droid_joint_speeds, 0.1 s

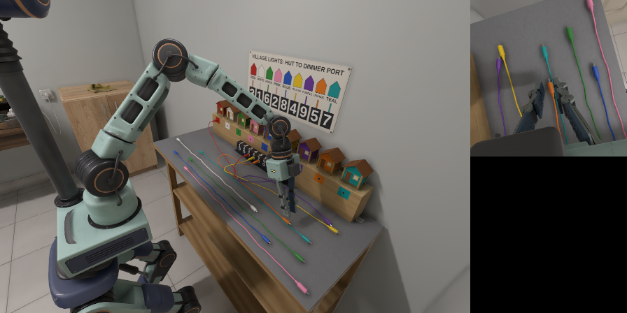R joints -13 40 -47 98 14 43 53, 509 -280 69, 1 -36 -93, -100 -6 1, 21. Torso joints 281. Base. Camera 51 -600 598, 49 69 -53, 82 -57 2

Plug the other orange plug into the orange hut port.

[-0.03, 0.03, 0.02, 0.05, 0.02, -0.06, 0.04, 0.85, 0.000, 0.000, 0.000, 0.00]
